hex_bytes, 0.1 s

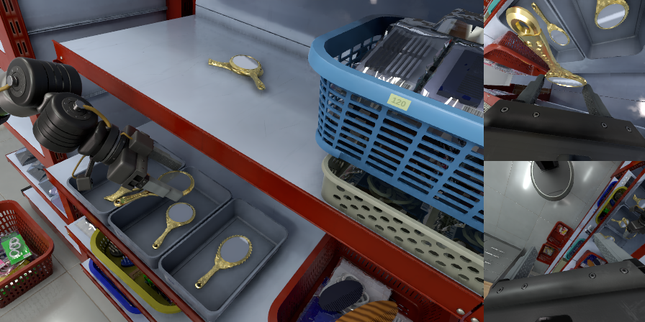R -234 104 53, 0 100 0, -10 0 99, 110. L -82 434 443, 77 62 13, -17 1 98, 74. Camera 1472, 7 64 76, 99 -11 0

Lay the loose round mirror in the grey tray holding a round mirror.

80080080080080080000084C8968A775782B767715
